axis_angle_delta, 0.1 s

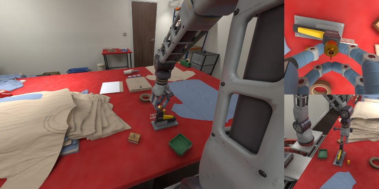R 719 -54 153, 0 0 -100, -18 98 0, 18, tips 18 -17 146, 18 17 146, -18 5 141, -18 -5 141. Base. Camera 321 165 527, 80 -23 -55, -28 -96 0

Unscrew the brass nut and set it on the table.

position: 0.0 0.2 0.3; rotation: 0.00 0.00 1.00 6.2; gripper: 0.3; thumb: 0.0 2.3 -1.2; index: 0.0 -3.4 -1.8; middle: 0.0 -2.1 -1.2; ring: 0.0 2.1 -1.2
